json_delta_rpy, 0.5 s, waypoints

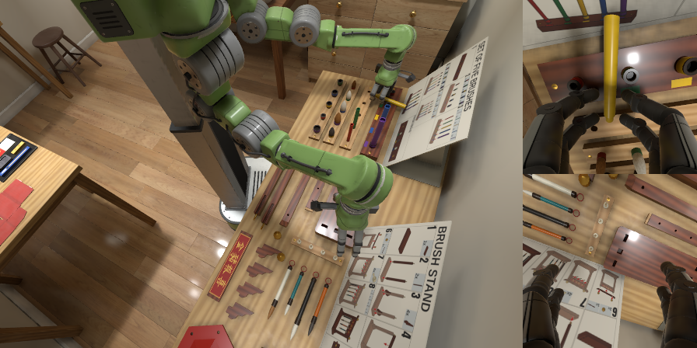R 383 -446 178, 0 0 -100, 0 100 0, 126, tips 18 -74 147, 18 74 147, -18 74 147, -18 -74 147. L 588 140 28, 0 1 -100, -57 -82 0, 28, tips 18 22 147, 18 -22 146, -18 -22 146, -18 21 146. Base. Camera 279 -664 866, -16 47 -87, 99 7 -15

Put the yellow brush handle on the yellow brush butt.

{"right": {"position": {"x": -0.3, "y": -0.2, "z": 0.0}, "rotation": {"roll": -0.1, "pitch": -0.1, "yaw": 0.0}}, "left": {"position": {"x": 0.0, "y": 0.0, "z": -2.0}, "rotation": {"roll": -0.6, "pitch": 0.1, "yaw": -0.1}, "thumb": {"thumb_x": 0.0, "thumb_y": -1.6, "thumb_z": -0.1}, "index": {"index_x": 0.0, "index_y": 1.0, "index_z": 0.0}, "middle": {"middle_x": 0.0, "middle_y": 1.0, "middle_z": 0.0}, "ring": {"ring_x": 0.0, "ring_y": -1.5, "ring_z": 0.0}}}
